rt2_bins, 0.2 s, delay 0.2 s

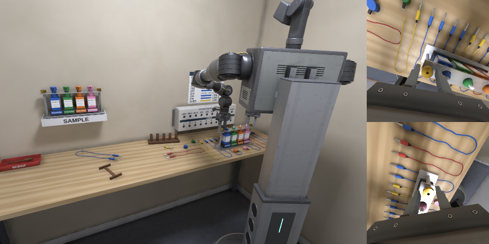R 645 -119 962, 0 0 -100, -52 -85 0, 37. L 514 148 961, 0 0 -100, 55 -84 0, 38. Base. Camera -852 495 1477, 94 -4 -33, -2 -100 5

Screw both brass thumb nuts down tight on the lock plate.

0 128 128 128 128 128 216 168 128 128 128 128 128 217 167 128 128 128
